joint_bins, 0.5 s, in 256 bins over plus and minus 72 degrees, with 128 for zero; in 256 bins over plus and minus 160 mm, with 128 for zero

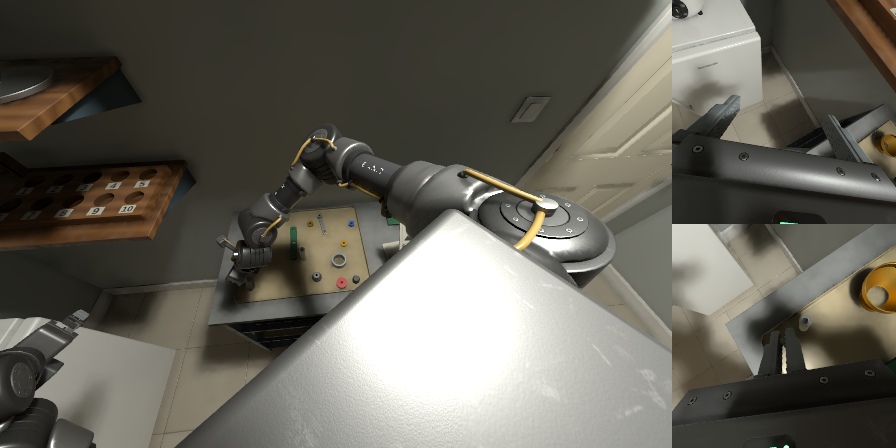R joints 76 11 -119 92 -31 -37 -56, 543 -4 138, 45 30 -84, 56 -83 0, 7. L joints 12 1 11 135 -27 -102 29, 512 324 338, 69 21 -69, 29 -96 0, 110. Torso joints 944. Base. Head -41 54. Camera 106 -48 811, 45 -38 -81, -65 -76 0

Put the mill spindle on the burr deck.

136 141 130 147 122 126 132 0 128 128 128 128 128 128 129 255 128 128 128 128 128 128
